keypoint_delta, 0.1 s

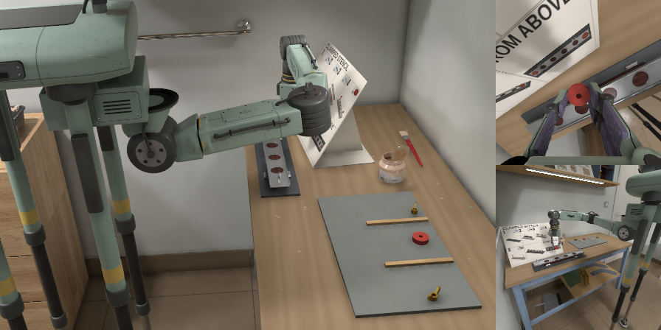R 110 704 1486, 0 100 -1, -46 -1 -89, 35. Base. Camera 809, -2 49 87, 100 4 0

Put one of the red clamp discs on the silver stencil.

R477498549490499498511501508
